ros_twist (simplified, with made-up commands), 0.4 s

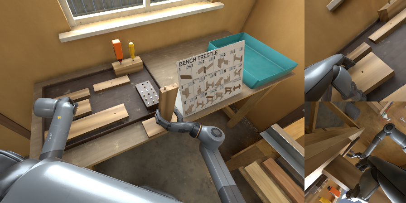R 469 59 952, 74 67 1, -67 74 -1, 63, tips 17 8 124, 27 88 125, 6 88 124, -16 88 121. L 387 552 864, 3 1 -100, -75 -66 -3, 85, tips 16 3 124, 28 -100 126, 6 -98 125, -17 -98 121. Base. Camera 120 21 1499, 57 17 -80, 29 -96 0

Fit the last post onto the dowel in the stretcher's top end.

right_twist: {linear: {x: 0.000, y: 0.000, z: 0.000}, angular: {x: 0.00, y: 0.00, z: 0.00}}
right_gripper: {position: 0.048}
right_thumb: {thumb_x: 0.000, thumb_y: 0.000, thumb_z: 0.000}
right_index: {index_x: 0.000, index_y: 0.000, index_z: 0.000}
right_middle: {middle_x: 0.000, middle_y: 0.000, middle_z: 0.000}
right_ring: {ring_x: 0.000, ring_y: 0.000, ring_z: 0.000}
left_twist: {linear: {x: 0.001, y: 0.004, z: 0.002}, angular: {x: 0.00, y: 0.00, z: 0.02}}
left_gripper: {position: 0.070}
left_thumb: {thumb_x: 0.000, thumb_y: 0.000, thumb_z: 0.000}
left_index: {index_x: 0.000, index_y: 0.000, index_z: 0.000}
left_middle: {middle_x: 0.000, middle_y: 0.000, middle_z: 0.000}
left_ring: {ring_x: 0.000, ring_y: 0.000, ring_z: 0.000}
cmd_vel: {linear: {x: 0.000, y: 0.000}, angular: {z: 0.000}}
